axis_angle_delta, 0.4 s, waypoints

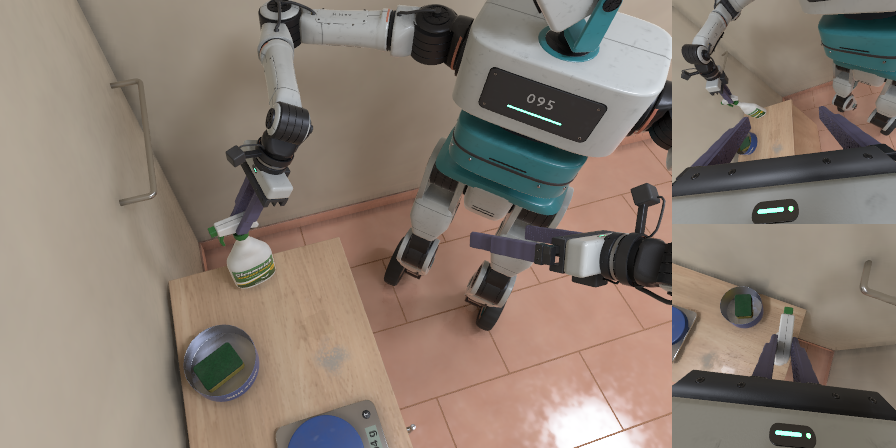R 515 -433 272, 41 -28 -87, -56 -83 0, 24. L 396 39 424, -22 -73 -65, -70 58 -42, 128. Camera 865 -33 1089, -46 -24 -86, -47 88 1

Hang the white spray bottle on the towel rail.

right position: -0.1 0.1 0.8; rotation: -0.45 -0.89 -0.04 0.5; gripper: 0.0
left position: 0.0 0.0 0.0; rotation: -0.48 -0.86 0.19 0.1
